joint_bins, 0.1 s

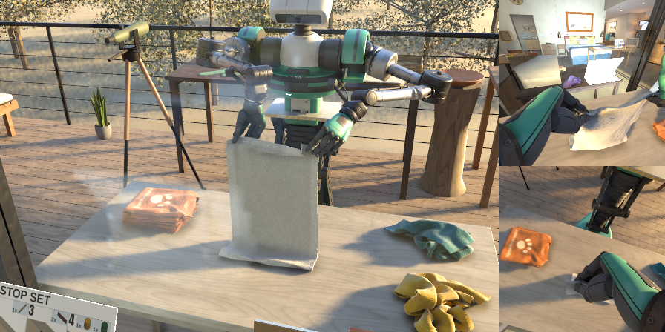R joints 104 12 -100 66 99 -102 -111, 536 -86 1151, 52 -36 -78, -81 10 -58, 0, tips 16 40 124, 22 50 126, 3 49 126, -13 47 122, -27 47 109. L joints 57 67 -57 115 63 -38 63, 529 148 1147, 17 -62 -77, -98 -4 -19, 0, tips 18 -46 123, 22 -56 127, 3 -45 125, -12 -47 122, -27 -47 109. Torso joints 376. Base. Camera 1795 398 1733, -84 -30 -45, -32 95 -4

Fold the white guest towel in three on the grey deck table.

125 131 128 135 129 128 134 0 128 128 128 128 128 128 128 128 128 128 128 128 128 128 128 124 132 127 132 129 130 128 0 128 128 128 128 128 128 128 128 128 128 128 128 128 128 128 128 128 128 128
